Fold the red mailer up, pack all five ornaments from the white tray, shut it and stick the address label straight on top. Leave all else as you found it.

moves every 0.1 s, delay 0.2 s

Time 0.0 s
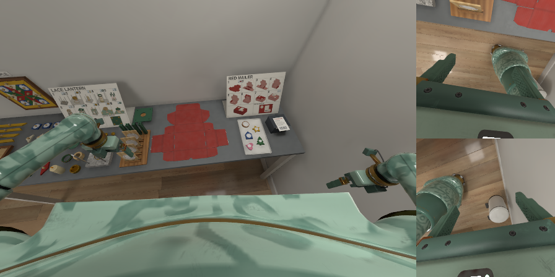C559 R635646282500600499600500504110e618580213 L399641313501600500600499504110e372573247 E498559

hold
B502500501
B507499503
B514498506
B521497509
B527496511
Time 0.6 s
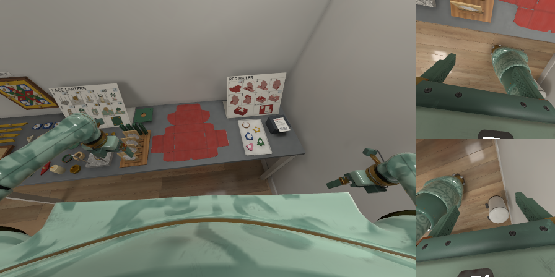C558 R635646282500600499600500504110e618580214 L399641313501600501600499504110e372573247 E498559

B531496512
B532496513
B531496513
B529496513
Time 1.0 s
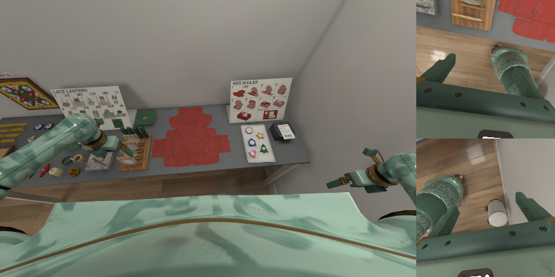C559 R635646282500600499600500504110e617580211 L399641313501600501600499504110e371573245 E498559

B525497511
B520497508
B513498505
hold
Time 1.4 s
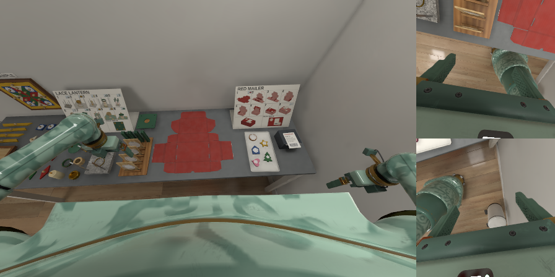C559 R635646282500600499600500504110e618580213 L399641313501600500600499504110e371573246 E498559

L500499498
hold
hold
hold
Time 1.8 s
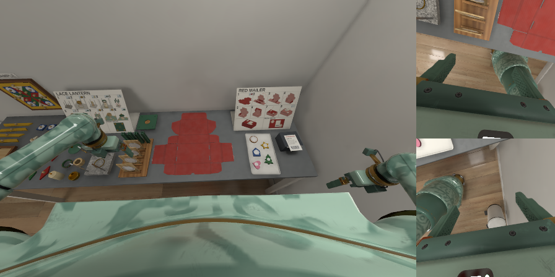C559 R635646282500600499600500504110e618580214 L399641313501600500600499504110e372573247 E498559

E500498
E498489
E496478
E495475
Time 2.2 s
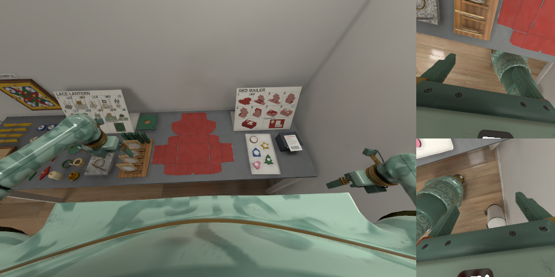C558 R635646282500600499600500504110e618580213 L399641313501600500600499504110e372573246 E498559

hold
hold
hold
hold
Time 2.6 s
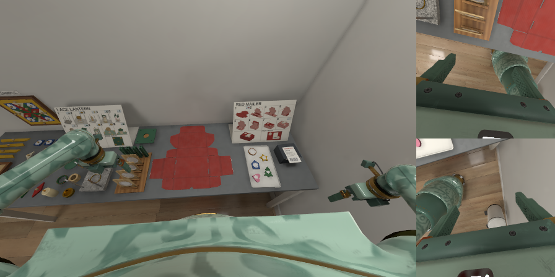C554 R634647283500600499600500506110e618582214 L398643310501600500600499506110e371575243 E497554

hold
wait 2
R479493515503484501500 L509502517506510504500
R458486530506468501500 L518505533512520509500
R446482538508462502500e503503515 L524505541514524512500
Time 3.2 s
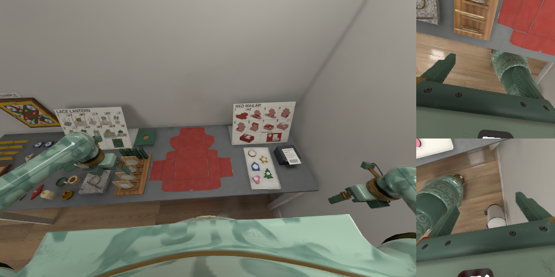C553 R634647283500600499600501508110e618582214 L398643310500600501600500505110e371575243 E497553

R442481538509462504500e502505519 L525503541514525512500
R438480535510464507500e501506521 L525501538514526512500
R437479531510466509500e500507523 L525499535513526511500
R435478528510469512500e499508525 L527498533511527510500
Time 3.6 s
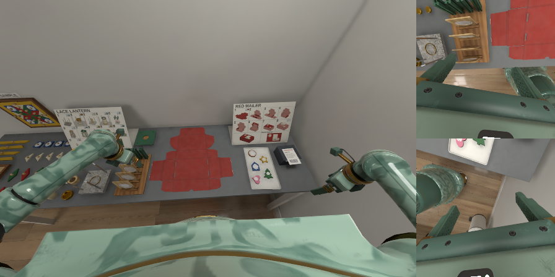C553 R611640298493599509581500558110e619583220 L407645326488597522594518472110e379584249 E497553

R433478526510472514500e496510527 L528497532510528509500
R431478523508475517500e493512530 L528496530510529508500
R430478520506478520500e489514533 L528495527509528506500
R429478516503480522500e486515535 L528495523507527504500
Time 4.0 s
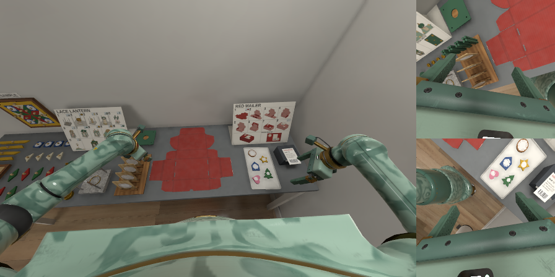C553 R587633308474595515553501585110e619586230 L417644339487591539577534446110e385588256 E497553

R428479513499483522500e481516538 L528494521505526502500
R427480510495486522500e476516541 L527494519504525500500
R427482508490488521500e472515543 L527494517503524498500
R428485506485490518500e468512547 L526494515501522497500
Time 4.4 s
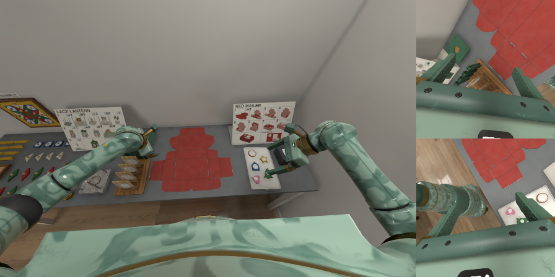C553 R558624315445583507525509596110e613592245 L428642349498586551549545425110e388588261 E497553

R429488504482492513500e463509548 L526493514499520496500
R429494503479494506500e458504550 L527492514496519494500
R431500504478495498500e454499551 L527492512494517493500
R433508504482497486500e449492553 L525492512492515492500
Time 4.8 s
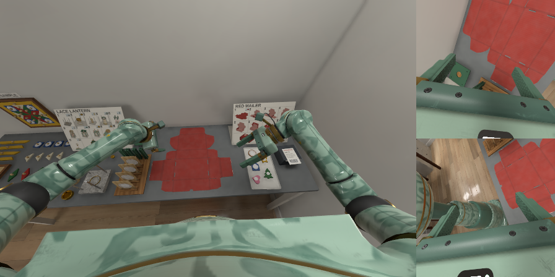C553 R525618318427565479505535593110e600597264 L441640356520585549522544413110e390585267 E497553

R437514505490497476500e444486551 L523493511489512492500
R447519505503495469500e444482544 L523492511487509491500
R458522506515492468500e445481534 L522492510485507491500
R469521507523489470500e451484523 L521492511485505493500
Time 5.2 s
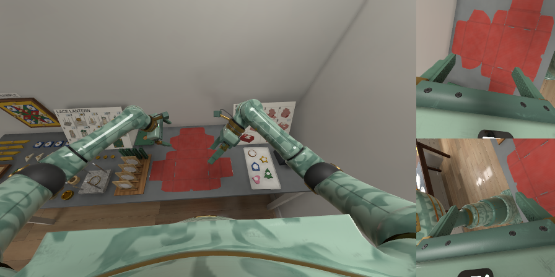C553 R498622319445574461510552585110e579594285 L451637361538587531508530405110e396582278 E497553

R477517507528486474500e457488513 L519492511485502494500
R482514507530483478500 L516493510486500496500
R484511506528482481500 L513493509488499498500
R490507503518488488500 L508496505493499499500
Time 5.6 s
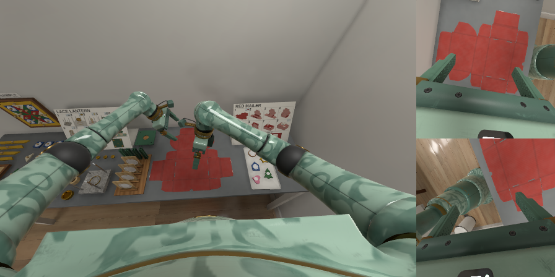C553 R487630321481596480510522597110e559588296 L459634365548587512504511401110e410577290 E497553

hold
hold
R500499500501500500500 L500499500
hold
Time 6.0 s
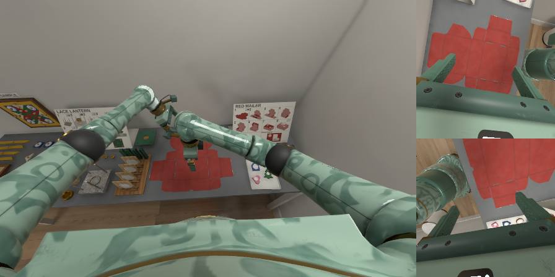C553 R482633323500600505495495600110e550586296 L462632368551586502505500400110e420573297 E497553

hold
hold
R501502499 L500502500
R501506499e502504503 L500506499e501509499
R500511500e502507505 L500511499e501516499
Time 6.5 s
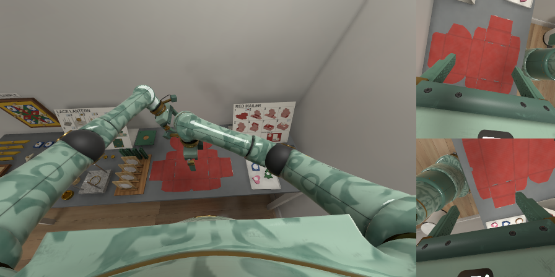C553 R482633323500600505495495600110e550586296 L462632368550586503505500400110e419573297 E497553

R500515500e502512506 L500515499e500521499
R500518500e502514505 L500518500e501522500
R500522499e502517505 L501523500e503524500
R500525499e501519504 L501526500e504525500
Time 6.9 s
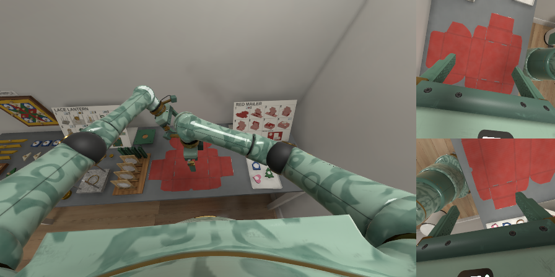C553 R482634323500600505495495600110e551584297 L462633368550586503505500400110e420573296 E497553

R500524499e501519504 L501523499e501525500
R500520500e501518504 L500520499e499523500
R500519500e501518504 L499519500e499522500
R500519500e501518504 L500519500e499523500
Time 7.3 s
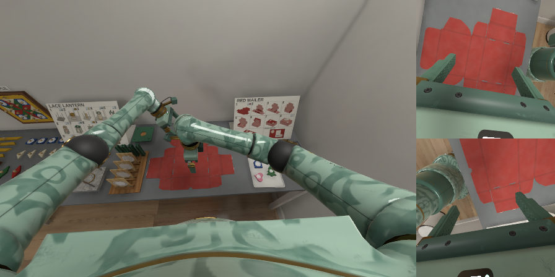C553 R482635322500600505495495600110e551584298 L462634367550586502505500400110e421576295 E497553

R500520500e501519504 L501520499e499524500
R500519500e501519504 L500520499e498523500
R500519499e501518504 L500519500e498522501
R500519499e501518505 L500518500e498522501
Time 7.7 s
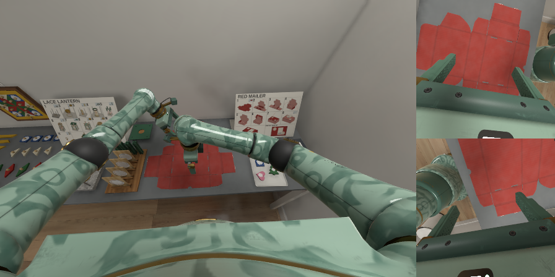C553 R482635321500600505495495600110e552583298 L462634366550586503505500400110e420577294 E497553

R500519500499500500500e501518505 L500519500e498523501
R500521500e501520504 L500521499e498524501
R500521500e501520504 L500521499e498524501
R500518499e502518505 L500519500e497523501
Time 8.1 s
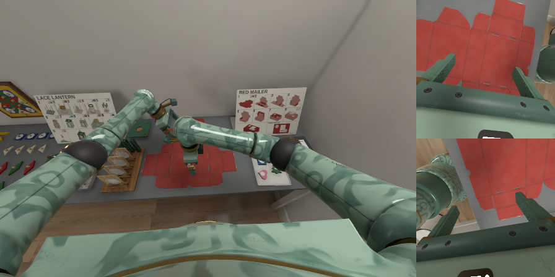C553 R482635320500600505495495600110e553582298 L462634364550586503505500400110e419577292 E497553

R500519499e502519505 L500520500e497523501
R500520499e502519505 L500520500e497524501
R500520500e501519506 L500520499499500500500e497524501
R500520500e501520506 L500520499e497525501
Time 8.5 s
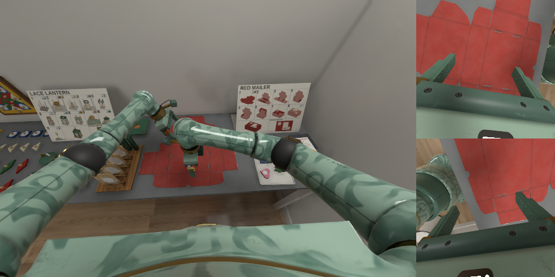C553 R482635317500600504495496600110e553581298 L462635362550586503505500400110e418579290 E497553

R500522500e502521506 L500522499e497526501
R500522499e502521506 L501522500e496526501
R500521499e502521507 L501521500e495526501
R500521500e502520507 L500521500e495527501
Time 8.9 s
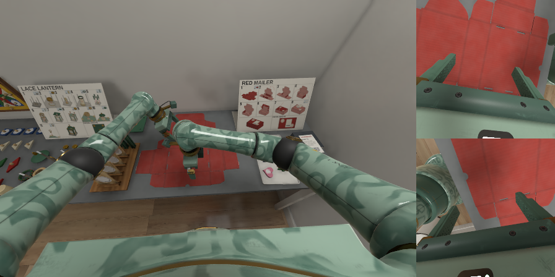C553 R482635315500600504495496600110e554580298 L463635360550586502505499400110e417580288 E497553

R500522500e502520507 L500522499e495527500
R500522499e501520507 L500522499e495526501
R500521500e501519508 L500521500e495525501
R501521500e502518509 L500521500e495525501
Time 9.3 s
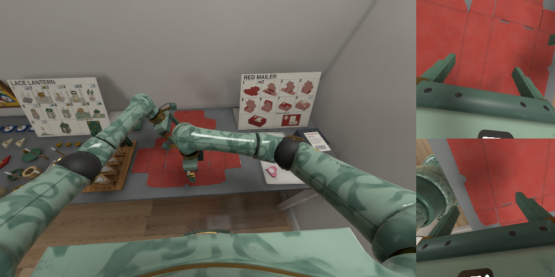C553 R483635312500600504495496600110e554581299 L463634357550586502505499400110e415583286 E497553

R500520500e502518509 L500520500e494525501
R500518500e501516510 L500518499e493525501
R500515499e501514512 L500514499e492524502
R500510499e501508510 L500509500501500500500e493517502
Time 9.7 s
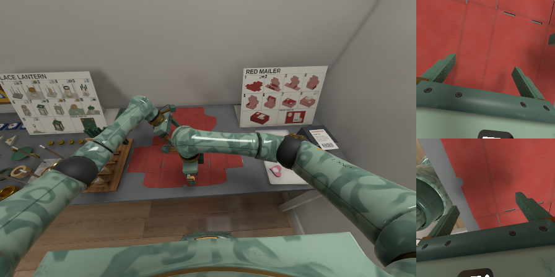C553 R483634309500600504495496600110e555578298 L463634353550587502505499400110e413583283 E497553

R500505499501500500500e500502507 Le496508501
Re500497503
R500500499
R500500500 L501501499
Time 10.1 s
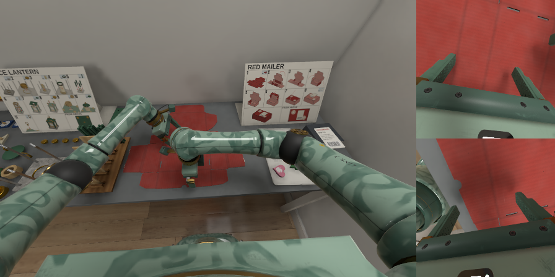C553 R483632306500600505495495600110e556576300 L463631351550587503505500400110e411584281 E497553

hold
hold
L501511498500499500500
L501522497
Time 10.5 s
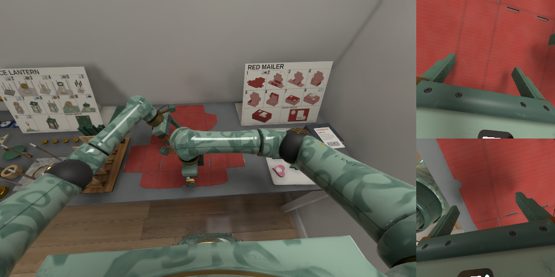C553 R483632306500600505495495600110e556576301 L463632351550587503505500400110e411584281 E497553

L500523498
L500516499
L500508499
hold
